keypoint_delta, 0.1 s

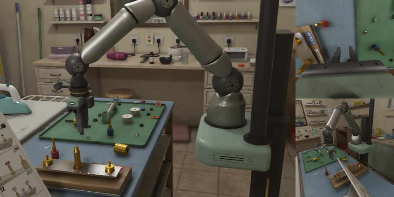R -242 441 1018, 0 100 -1, 28 1 96, 26. Base. Camera 538, -1 32 95, 100 3 0

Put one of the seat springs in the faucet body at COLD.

R495522545500500503502500502 B500500500
